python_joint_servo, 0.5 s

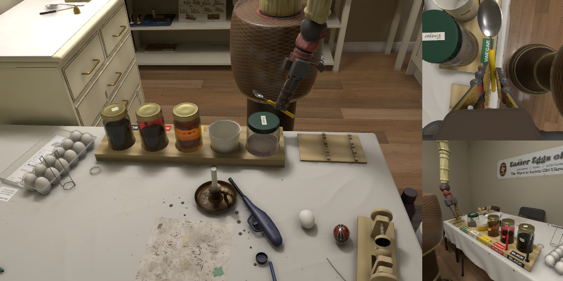R joints 0 22 44 122 62 -23 41, 330 -93 131, 4 -34 -94, -98 18 -11, 11. Torso joints 356. Camera 1325 -535 837, -77 14 -63, 22 97 -6
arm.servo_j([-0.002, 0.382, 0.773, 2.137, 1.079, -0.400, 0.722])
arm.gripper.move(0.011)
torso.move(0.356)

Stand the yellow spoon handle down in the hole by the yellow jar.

arm.servo_j([0.189, 0.475, 0.818, 2.133, 1.040, -0.757, 0.572])
arm.gripper.move(0.000)
